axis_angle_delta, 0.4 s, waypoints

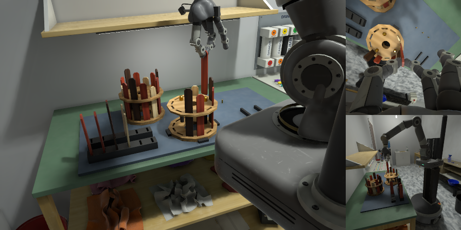R 571 -162 309, 2 -7 -100, 24 -97 7, 0, tips 0 -14 175, 30 95 176, 0 9 178, -30 94 176. Base. Camera -137 426 521, 76 -46 -46, -55 -84 -6

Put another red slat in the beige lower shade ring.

position: 0.0 0.1 -5.4; thumb: 0.0 1.2 -0.5; index: 0.0 0.0 0.0; middle: 0.0 -2.0 -1.0; ring: 0.0 0.0 0.0
